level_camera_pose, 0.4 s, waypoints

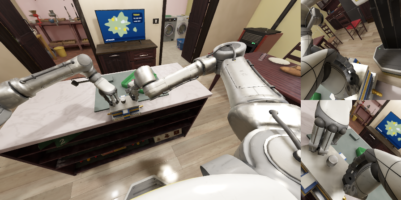R -100 444 451, 0 100 0, -57 0 82, 26, tips 15 30 134, 26 72 135, 6 71 134, -11 47 60. L -231 444 410, 1 100 1, -93 1 38, 26, tips 15 -30 134, 26 -72 135, 7 -71 135, -11 -46 60. Base. Head -19 46. Camera 561, 0 72 70, 100 0 0
R475611363500600500443500582026t500500500i500500500m500500500r500500500 L442611352501600501407501538026t500500500i500500500m500500500r500500500 B500500500 E500500

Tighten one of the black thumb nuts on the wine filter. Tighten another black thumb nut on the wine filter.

R475611363501600501498499600011t500508498i500494499m500497499 L442611353500600500442500582011t500494499i500504499m500504499
